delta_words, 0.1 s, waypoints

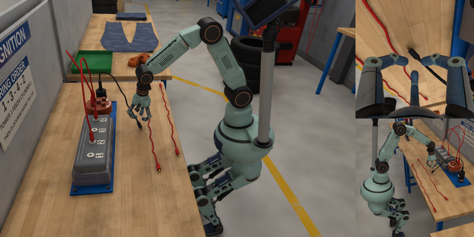R -148 758 1174, -11 99 8, -79 -13 60, 30, tips 0 -23 133, 20 11 133, -20 11 133. Base. Camera 834, 3 54 84, 100 -6 0

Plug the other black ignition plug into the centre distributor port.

R down 5 away 1 tipaway 0 close 1t500500500i500500500m500500500 B500500500
